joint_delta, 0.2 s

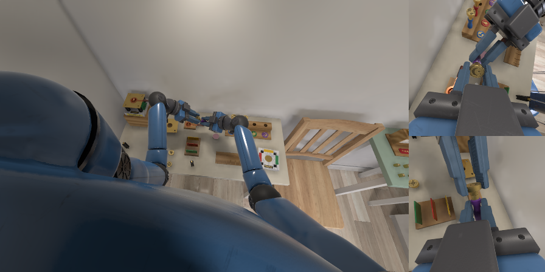R joints -32 23 66 48 -58 -90, 521 226 912, 10 81 -58, 93 13 35, 19. L joints 28 7 98 47 -100 -78, 506 260 939, 34 -64 -69, -87 -49 1, 29. Torso joints 737. Base. Camera 89 27 1644, 43 19 -88, 41 -91 0

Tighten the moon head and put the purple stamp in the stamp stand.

R499501499498500501481 L498498503499501219499
